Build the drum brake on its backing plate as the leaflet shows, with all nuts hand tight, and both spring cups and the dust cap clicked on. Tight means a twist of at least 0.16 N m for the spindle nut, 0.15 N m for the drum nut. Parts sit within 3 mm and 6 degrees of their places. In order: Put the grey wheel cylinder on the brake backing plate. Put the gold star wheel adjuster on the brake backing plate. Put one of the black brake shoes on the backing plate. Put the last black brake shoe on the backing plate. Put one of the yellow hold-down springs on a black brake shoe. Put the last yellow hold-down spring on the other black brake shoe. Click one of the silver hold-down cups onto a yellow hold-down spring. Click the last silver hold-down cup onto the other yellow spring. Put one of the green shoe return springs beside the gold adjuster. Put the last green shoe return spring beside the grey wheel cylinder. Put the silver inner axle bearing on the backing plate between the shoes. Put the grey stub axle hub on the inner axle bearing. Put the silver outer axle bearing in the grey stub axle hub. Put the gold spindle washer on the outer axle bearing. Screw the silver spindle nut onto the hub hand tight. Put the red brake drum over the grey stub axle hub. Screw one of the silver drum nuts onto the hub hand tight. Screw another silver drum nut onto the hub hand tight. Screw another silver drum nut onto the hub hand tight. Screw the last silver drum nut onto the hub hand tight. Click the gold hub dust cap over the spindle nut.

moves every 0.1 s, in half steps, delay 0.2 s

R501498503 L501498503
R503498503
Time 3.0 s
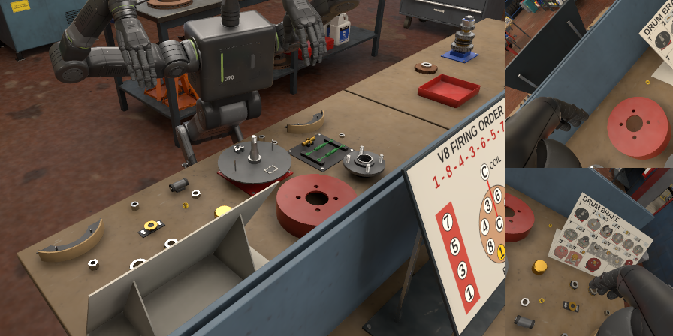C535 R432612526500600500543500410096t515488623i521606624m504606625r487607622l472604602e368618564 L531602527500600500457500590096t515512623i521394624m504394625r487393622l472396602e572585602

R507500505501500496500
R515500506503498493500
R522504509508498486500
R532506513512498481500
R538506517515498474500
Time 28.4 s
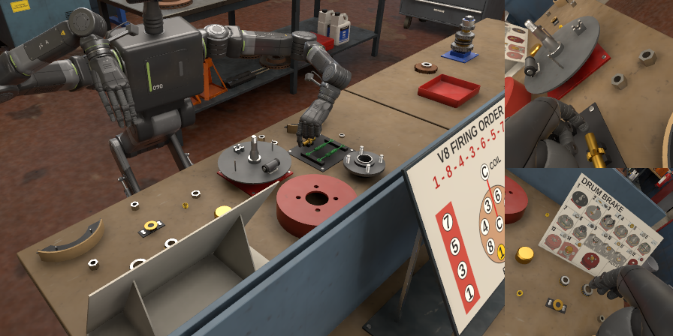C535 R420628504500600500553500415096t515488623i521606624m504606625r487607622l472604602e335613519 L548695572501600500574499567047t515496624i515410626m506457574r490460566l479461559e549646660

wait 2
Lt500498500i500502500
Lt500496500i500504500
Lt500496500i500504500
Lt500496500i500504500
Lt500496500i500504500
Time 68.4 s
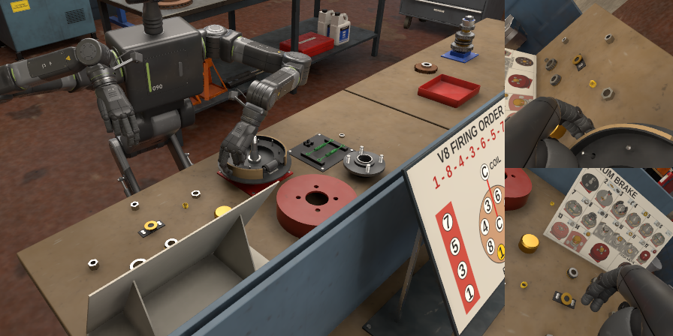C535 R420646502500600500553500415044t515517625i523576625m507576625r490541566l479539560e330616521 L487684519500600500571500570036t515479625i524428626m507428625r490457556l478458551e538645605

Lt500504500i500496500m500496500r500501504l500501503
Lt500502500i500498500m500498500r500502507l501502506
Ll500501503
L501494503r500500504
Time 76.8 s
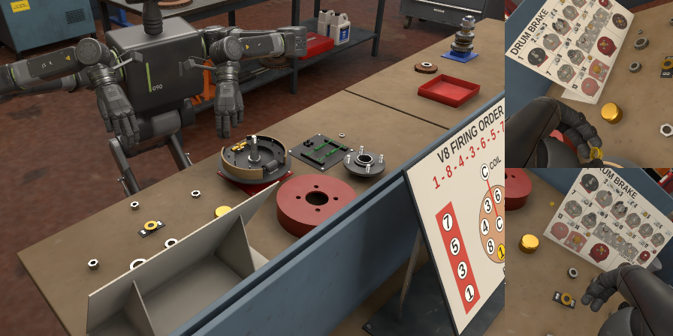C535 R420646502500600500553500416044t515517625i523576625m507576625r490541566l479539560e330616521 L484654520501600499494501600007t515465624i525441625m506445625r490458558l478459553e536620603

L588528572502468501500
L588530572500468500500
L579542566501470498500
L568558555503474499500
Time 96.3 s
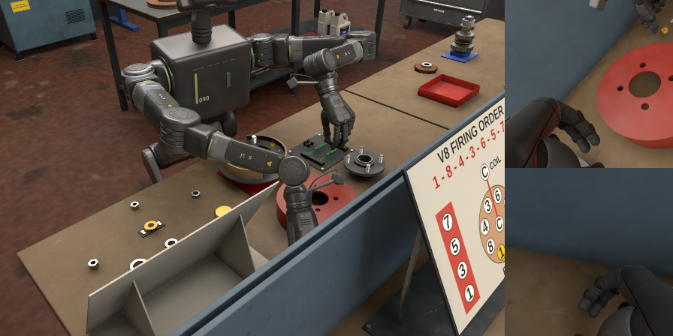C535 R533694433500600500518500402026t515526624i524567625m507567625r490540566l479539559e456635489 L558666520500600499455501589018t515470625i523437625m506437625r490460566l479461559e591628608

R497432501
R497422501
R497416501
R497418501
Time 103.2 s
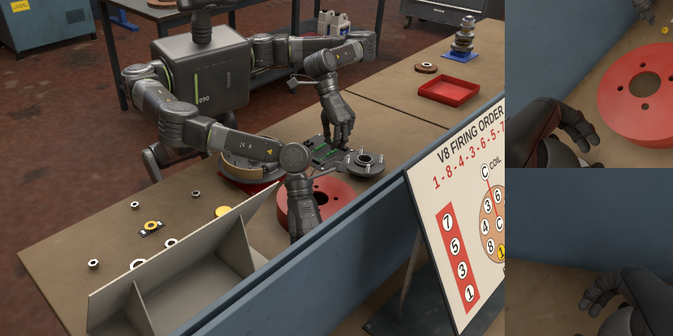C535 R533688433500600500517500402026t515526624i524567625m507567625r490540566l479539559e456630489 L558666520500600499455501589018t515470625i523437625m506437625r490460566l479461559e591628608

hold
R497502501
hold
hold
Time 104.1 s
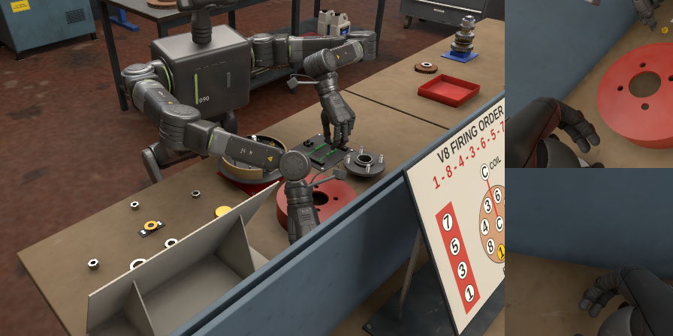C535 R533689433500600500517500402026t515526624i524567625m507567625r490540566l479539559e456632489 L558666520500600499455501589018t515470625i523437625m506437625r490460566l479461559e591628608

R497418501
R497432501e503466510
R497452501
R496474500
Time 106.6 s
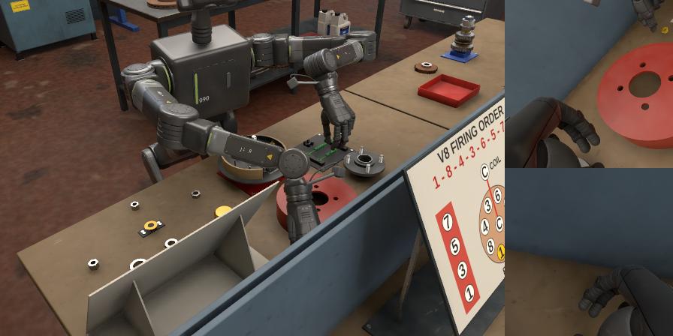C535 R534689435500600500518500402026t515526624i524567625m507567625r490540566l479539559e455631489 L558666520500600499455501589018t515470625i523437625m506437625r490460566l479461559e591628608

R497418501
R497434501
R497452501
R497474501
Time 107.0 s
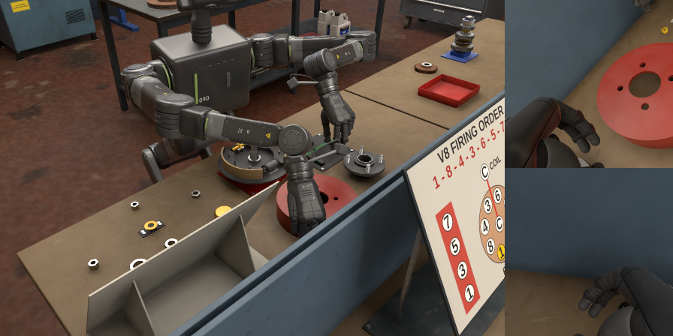C535 R534673435500600500518500402026t515526624i524567625m507567625r490540566l479539559e455624489 L558666520500600499455501589018t515470625i523437625m506437625r490460566l479461559e591628608

hold
hold
R497514501e502504501
R497534501e503512499
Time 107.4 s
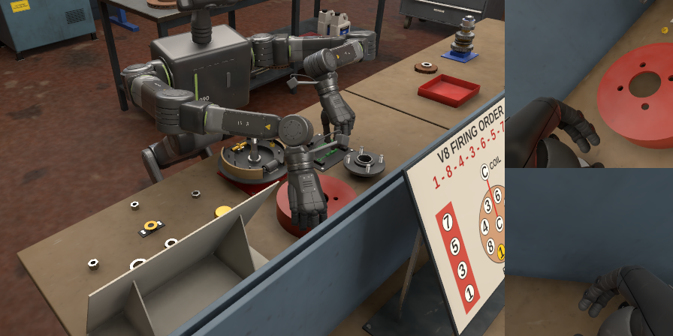C535 R534669435500600500518500402026t515526624i524567625m507567625r490540566l479539559e455622490 L558666520500600499455501589018t515470625i523437625m506437625r490460566l479461559e591628608

R497560501e501526496
R496574500e502536494
R496584500
R496574499
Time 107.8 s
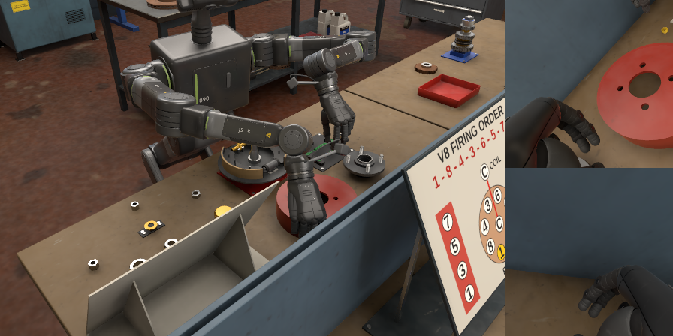C535 R534675435500600500518500402026t515526624i524567625m507567625r490540566l479539559e455624490 L558666520500600499455501589018t515470625i523437625m506437625r490460566l479461559e591628608

R497562501498500499500
R497544501
R497522501
R497506501
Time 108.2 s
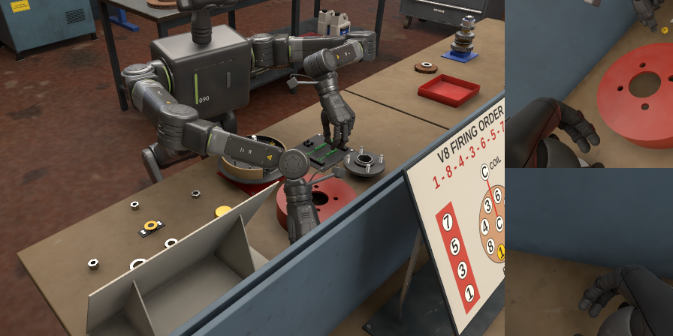C535 R534691435500600500518500402026t515526624i524567625m507567625r490540566l479539559e455631489 L558666520500600499455501589018t515470625i523437625m506437625r490460566l479461559e591628608

hold
hold
R481500503
R468500504
R458500503
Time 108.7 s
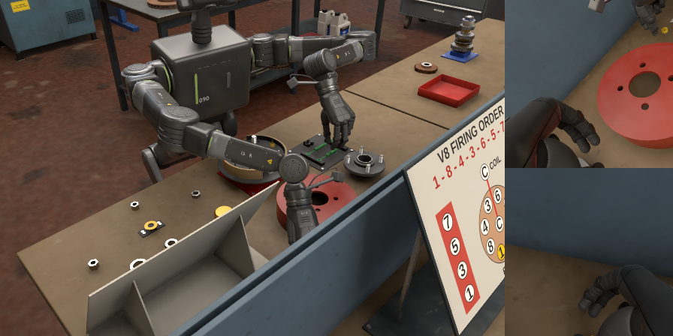C535 R534693435500600500518500402026t515526624i524567625m507567625r490540566l479539559e455633489 L558666520500600499455501589018t515470625i523437625m506437625r490460566l479461559e591628608

R462500504502502501500
R475500503
hold
hold
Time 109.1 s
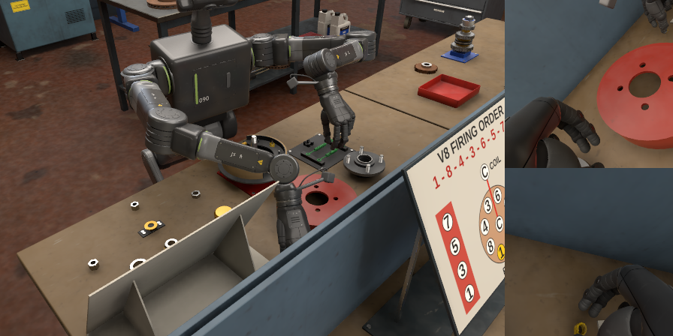C535 R527694435500600500518500402026t515526624i524567625m507567625r490540566l479539559e448632485 L557666520500600499455501589018t515470625i523437625m506437625r490460566l479461559e591628608

hold
hold
R497500501
R499504502498498499500
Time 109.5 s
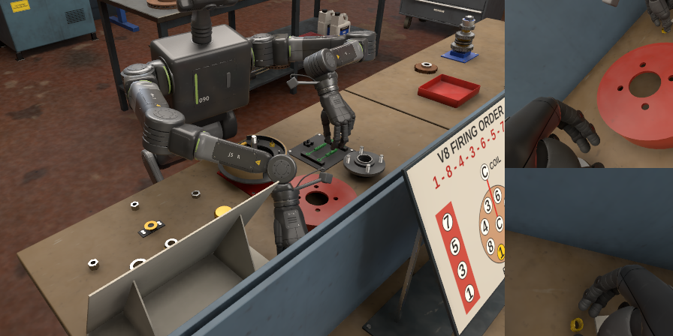C535 R526694435500600500517500401026t515526624i524567625m507567625r490540566l479539559e447632485 L558666520500600499455501589018t515470625i523437625m506437625r490460566l479461559e591628608

R499510502
R499510502
R497510501e506502502
R499510502
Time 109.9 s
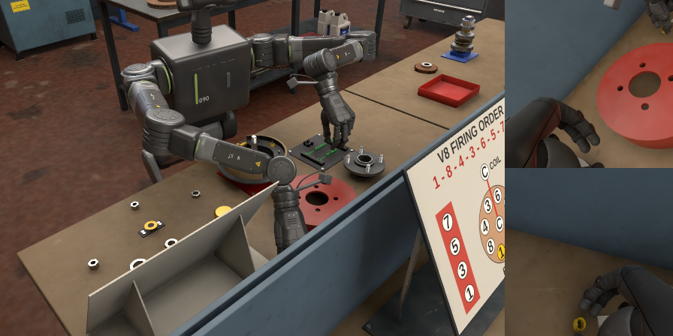C535 R526696435500600500518500402026t515526624i524567625m507567625r490540566l479539559e447633485 L558666520500600499455501589018t515470625i523437625m506437625r490460566l479461559e591628608

R497510501
R497510501
R497498501
hold
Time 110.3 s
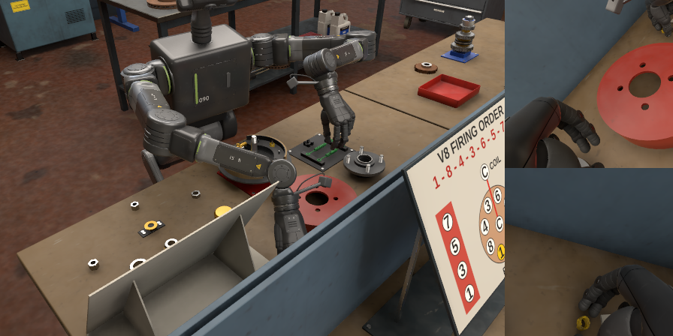C535 R526698435500600499518499402026t515526624i524567625m507567625r490540566l479539559e448633485 L557666520500600499455501589018t515470625i523437625m506437625r490460566l479461559e591628608

hold
hold
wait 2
Rt500503500i500499500m500498500
Rt500505500i500496500m500495500
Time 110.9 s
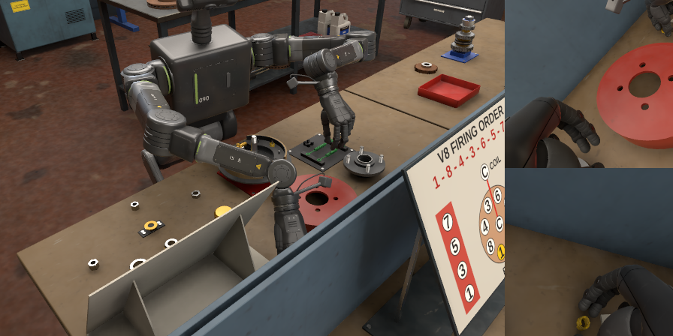C535 R526698435500600500518500402026t515526624i524567625m507567625r490540566l479539559e448633485 L557666520500600499455501589018t515470625i523437625m506437625r490460566l479461559e591628608

Rt500506500
Rt500505500i500496500m500495500
Rt500505500i500496500m500495500
Rt500505500i500496500m500495500
Rt500505500i500496500m500495500
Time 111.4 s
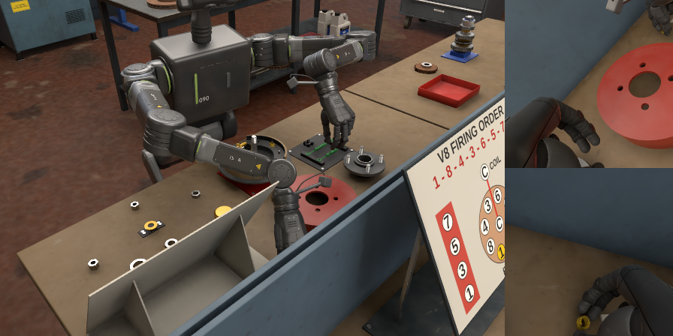C535 R526698435500600500518500402017t515531625i524563625m507562625r490540566l479539559e448633485 L558666520500600499455501589018t515470625i523437625m506437625r490460566l479461559e591628608

Rt500501500i500496500m499500500
Ri500496500
Rt500504499i499500500m500498499
Rt500509498i499499499m500496499r500500499l500500499
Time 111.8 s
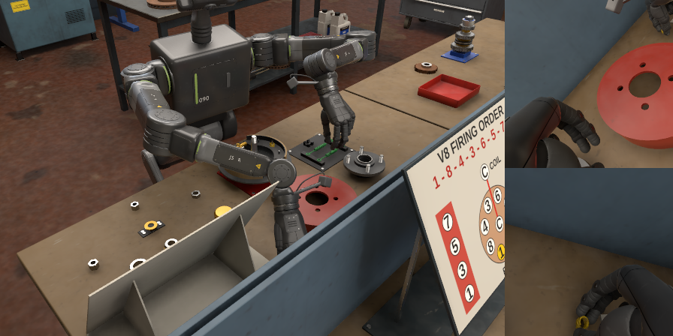C535 R526697435500600500518500402010t515533625i524559625m506559626r490540566l479539559e448633485 L558666520500600499455501589018t515470625i523437625m506437625r490460566l479461559e591628608

Rt501511497i499498499m500495499r500500497l501500497
hold
Rt501508498m500495498r500500497l501500497
Ri499496499r500500497l500500498
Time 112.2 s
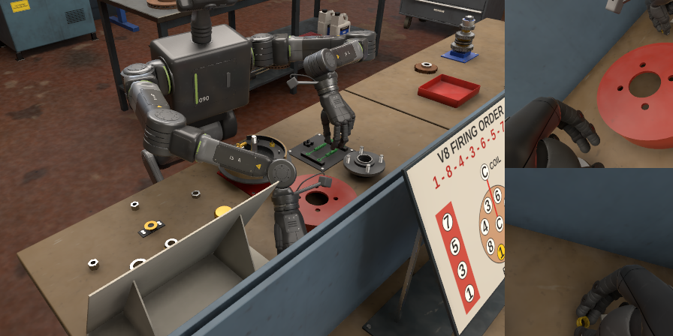C535 R526697435500600500518500402008t515535625i524558625m506558626r490540565l479539558e448633485 L558666520500600499455501589018t515470625i523437625m506437625r490460566l479461559e591628608

Rr500500497l500500498
Rt500507498r500500497l500500498
hold
R499492502r500501498l500501498
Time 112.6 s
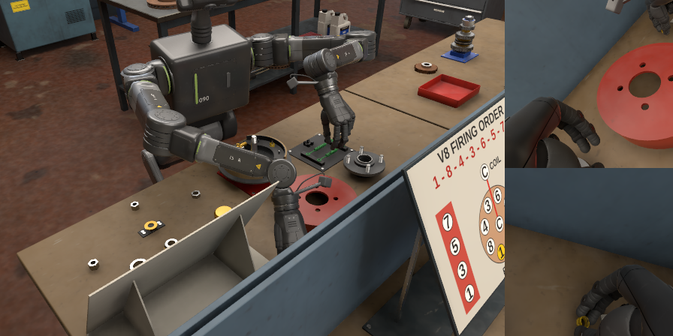C535 R526697435500600500518500402007t515536625i524558625m506558626r490540561l479539555e448633485 L558666520500600499455501589018t515470625i523437625m506437625r490460566l479461559e591628608

R502484501
R515472500
R536466497r499502499l500501499
R544450498
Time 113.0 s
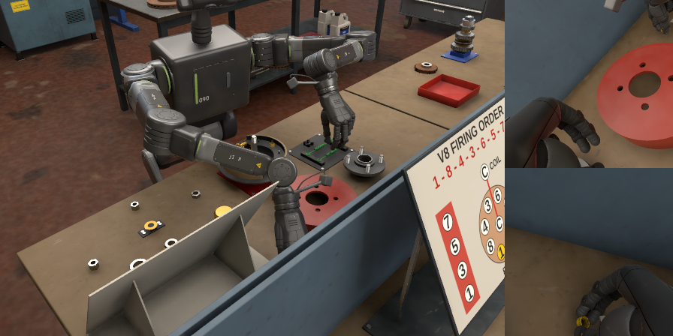C535 R527696435500600500518500402008t515536625i524558625m506558626r491541558l479540553e448633485 L558666520500600499455501589018t515470625i523437625m506437625r490460566l479461559e591628608

R530420501
R511392500
R497380501e505444509
R495382502e508442512
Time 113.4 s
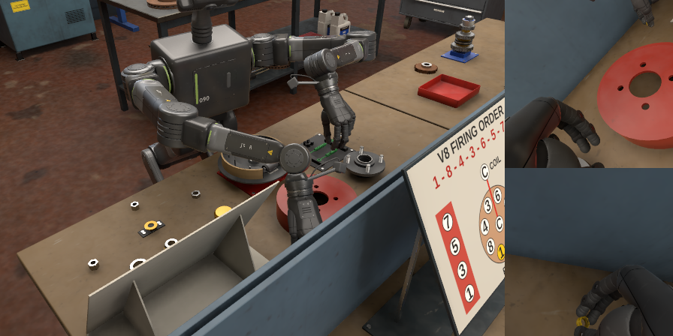C535 R534684435500600500518500402008t515536625i524558625m506558626r490542557l478541552e455630489 L558666520500600499455501589018t515470625i523437625m506437625r490460566l479461559e591628608

R497380503e510444517
R494384509e506448517
R484386519e491444512
R477390532
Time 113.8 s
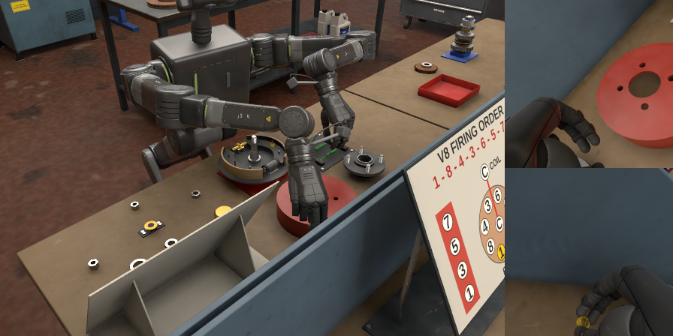C535 R534661435500600499518499402008t515536625i524558625m506558626r490542557l478541552e456619491 L557666520500600499455501589018t515470625i523437625m506437625r490460566l479461559e591628608

R472392538
R471392540
R471392540
R471392540e487444521
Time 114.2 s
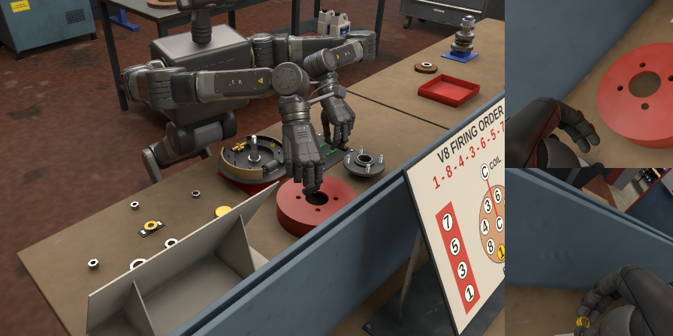C535 R530639441500600499518499402008t515536625i524558625m506558626r490542557l478541552e452607493 L557666520500600499455501589018t515470625i523437625m506437625r490460566l479461559e591628608

R471394540e490444526
R470418544
R468480548
R465538551
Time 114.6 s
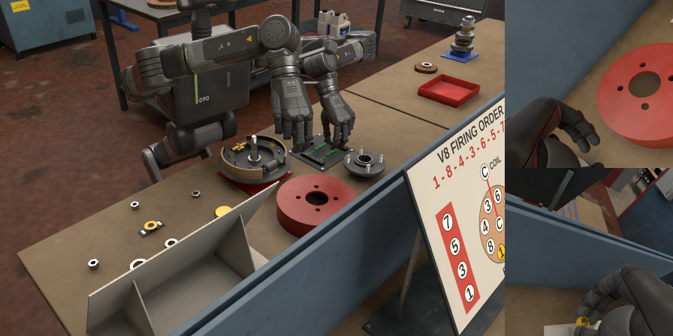C535 R525618449500600499518499402008t515536625i524558625m506558626r490542557l478541552e448596496 L558666520500600499455501589018t515470625i523437625m506437625r490460566l479461559e591628608

R464578546
R464596546
R466602547e449532471
R469602546e458530477
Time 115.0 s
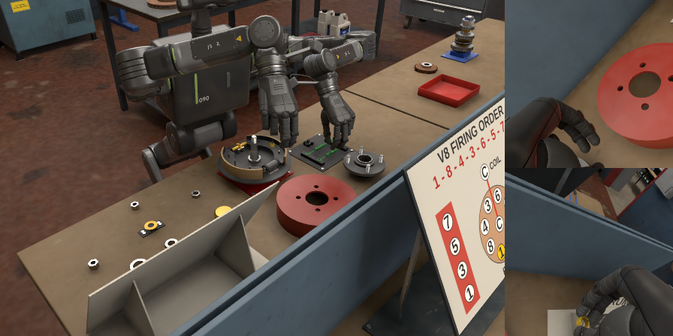C535 R518626459500600499518499402008t515536625i524558625m506558626r490542557l478541552e438596493 L557666520500600499455501589018t515470625i523437625m506437625r490460566l479461559e591628608

R472602543e468534478
R478606532e478542478
R487610516e493548480
R494612504e501552481
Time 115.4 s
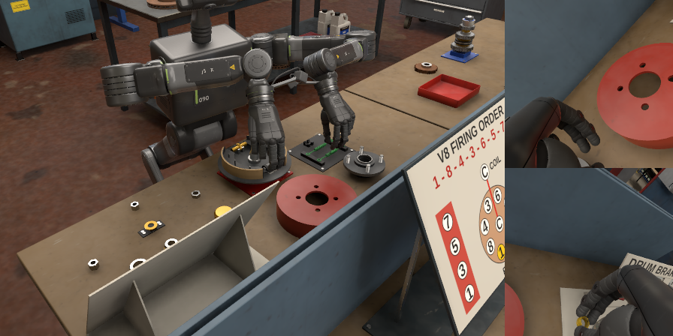C535 R513647467500600499518499402008t515536625i524558625m506558626r490542557l478541552e429602487 L557666520500600499455501589018t515470625i523437625m506437625r490460566l479461559e591628608

R497610501e508548486
R497598501
R499574502
R497548501
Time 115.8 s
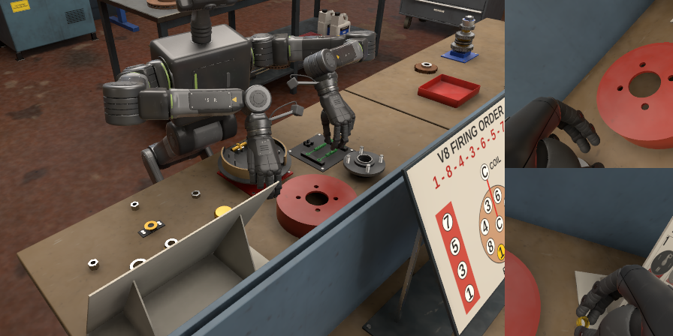C535 R512670468500600500518500402008t515536625i524558625m506558626r490542557l478541552e428612484 L558666520500600499455501589018t515470625i523437625m506437625r490460566l479461559e591628608

R497520501
R497504501
hold
hold
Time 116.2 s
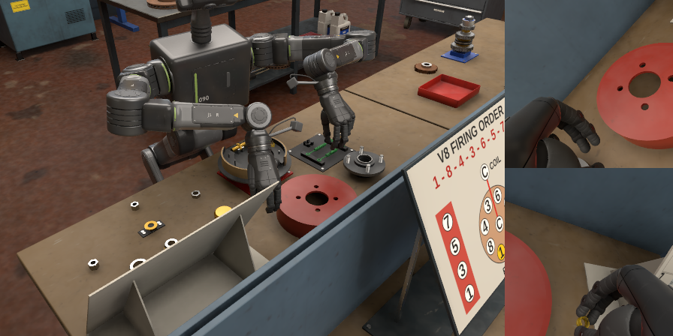C535 R512678468500600500518500402008t515536625i524558625m506558626r490542557l478541552e429617482 L557666520500600499455501589018t515470625i523437625m506437625r490460566l479461559e591628608

B497499500
B487498500
B471495500
B457492500
B448490500
B445490500
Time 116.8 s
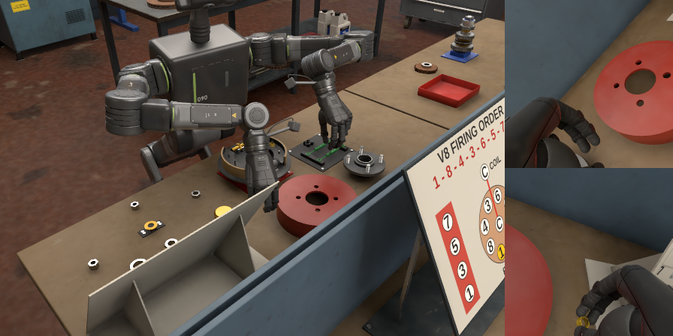C535 R510679470500600500518500402008t515536625i524558625m506558626r490542557l478541552e425617486 L556667522499600500455500589018t515470625i523437625m506437625r490460566l479461559e587628613

B447491500
B456493500
B468495500
B485497500
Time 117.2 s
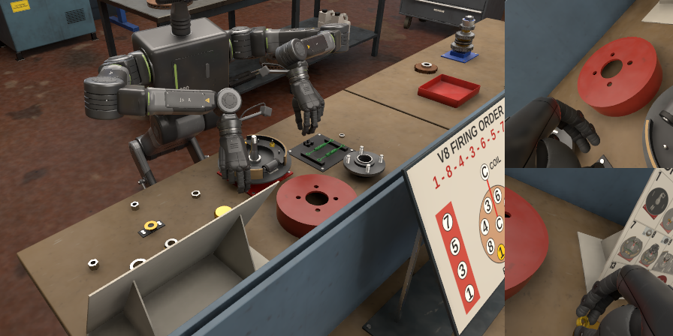C535 R492678489500600499518499402008t515536625i524558625m506558626r490542557l478541552e410617503 L537665542500600499455501589018t515470625i523437625m506437625r490460566l479461559e572628629

hold
hold
hold
hold
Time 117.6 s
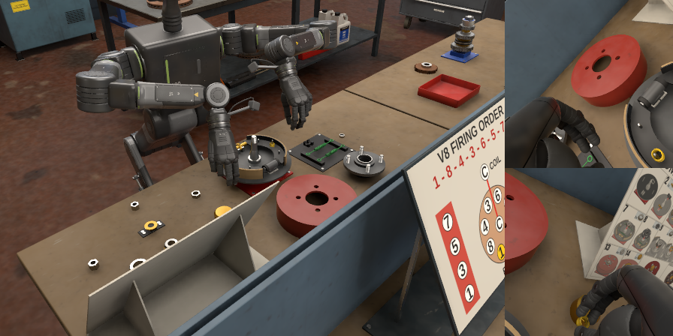C535 R486678495500600499518499402008t515536625i524558625m506558626r490542557l478541552e404618509 L532666548500600499455501589018t515470625i523437625m506437625r490460566l479461559e565628635

hold
hold
hold
hold
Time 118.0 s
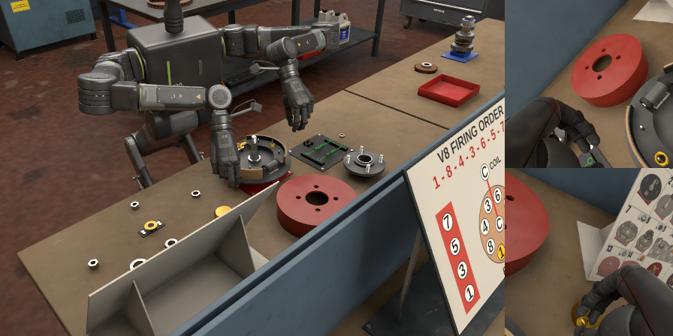C535 R487678495500600500518500402008t515536625i524558625m506558626r490542557l478541552e404617509 L532666547500600499455501589018t515470625i523437625m506437625r490460566l479461559e566628635

hold
hold
R498478510500494500500 L504486517500498500500
R498462516500486500500 L512474535500496500500
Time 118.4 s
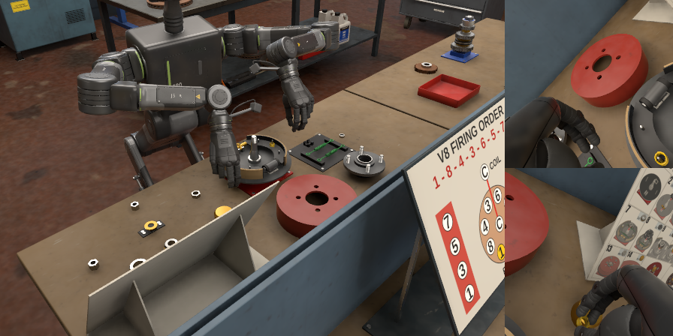C535 R487678495500600500518500402008t515536625i524558625m506558626r490542557l478541552e404617509 L532666547500600499455501589018t515470625i523437625m506437625r490460566l479461559e566628635

R500458528500474500500 L521460556500494500500
R500468539500466500500 L525454568500492500500
R499476545500460500500 L529448574500490500500
R499480545500458500500 L530446576502490501500
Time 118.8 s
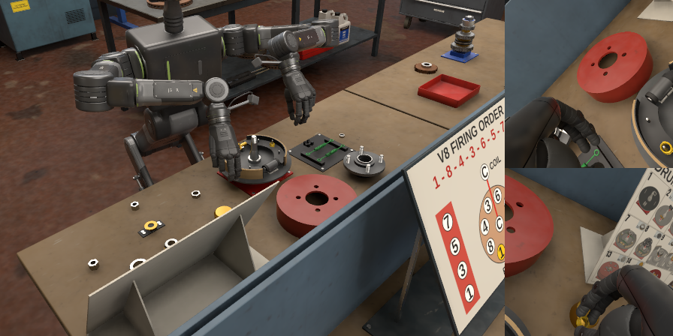C535 R487673498500600500527500404008t515536625i524558625m506558626r490542557l478541552e402615509 L535662553500600499453501588018t515470625i523437625m506437625r490460566l479461559e566627641

R500484543500458500500e472490500 L528446576503490499500
R500488543502458501500 L526450571503492499500
R497494544502458501500 L521460556500494500500
R499500545502458501500 L514470540500494500500
